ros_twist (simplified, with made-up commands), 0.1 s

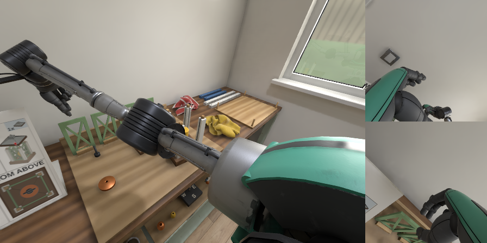R 711 -89 212, -4 -26 -96, 100 0 -4, 24, tips 15 27 124, 23 66 125, 6 66 125, -10 40 66, -22 39 60. L 465 295 500, 22 -97 2, -97 -22 -8, 96, tips 15 12 123, 21 -106 124, 4 -106 125, -13 -107 122, -28 -104 102. Base. Head -44 30. Camera 111 -63 498, 57 -60 -56, -69 -72 7

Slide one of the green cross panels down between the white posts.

right_twist: {linear: {x: -0.002, y: -0.003, z: -0.007}, angular: {x: 0.00, y: 0.00, z: 0.00}}
right_gripper: {position: 0.024}
right_thumb: {thumb_x: 0.000, thumb_y: 0.000, thumb_z: 0.000}
right_index: {index_x: 0.000, index_y: 0.000, index_z: 0.000}
right_middle: {middle_x: 0.000, middle_y: 0.000, middle_z: 0.000}
right_ring: {ring_x: 0.000, ring_y: 0.000, ring_z: 0.000}
right_little: {little_x: 0.000, little_y: 0.000, little_z: 0.000}
left_twist: {linear: {x: 0.000, y: 0.000, z: 0.000}, angular: {x: 0.00, y: 0.00, z: 0.00}}
left_gripper: {position: 0.096}
left_thumb: {thumb_x: 0.000, thumb_y: 0.000, thumb_z: 0.000}
left_index: {index_x: 0.000, index_y: 0.000, index_z: 0.000}
left_middle: {middle_x: 0.000, middle_y: 0.000, middle_z: 0.000}
left_ring: {ring_x: 0.000, ring_y: 0.000, ring_z: 0.000}
left_little: {little_x: 0.000, little_y: 0.000, little_z: 0.000}
cmd_vel: {linear: {x: 0.000, y: 0.000}, angular: {z: 0.00}}
head: {pan: 0.00, tilt: 0.00}
